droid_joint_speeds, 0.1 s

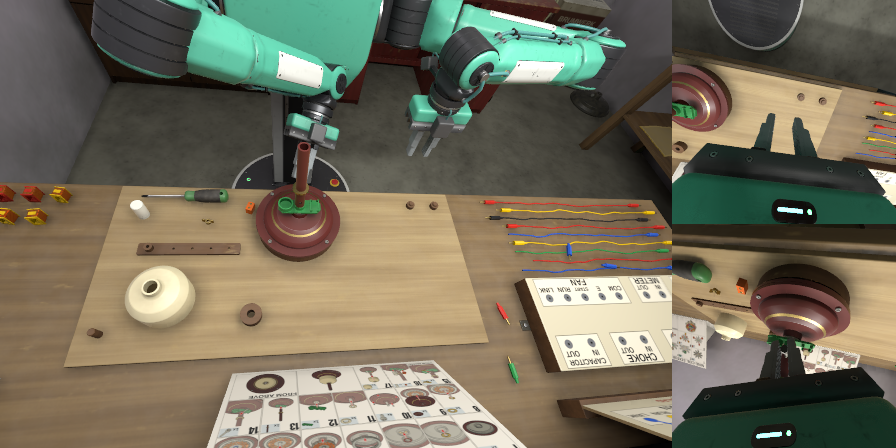R joints 110 -5 -113 131 -112 102 -54, 399 3 134, 72 -24 -65, -3 93 -37, 11. L joints 104 65 -86 136 105 -96 74, 387 259 221, 1 -1 -100, -2 100 -1, 26. Torso joints 576. Base. Camera 848 -26 694, -49 16 -86, 6 99 15

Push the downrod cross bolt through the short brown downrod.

[0.07, 0.01, -0.05, -0.03, 0.00, -0.09, -0.03, 1.00, 0.00, 0.00, 0.00, 0.00, 0.00, 0.00, 0.00, 0.76, 0.000, 0.000, 0.000, 0.00]
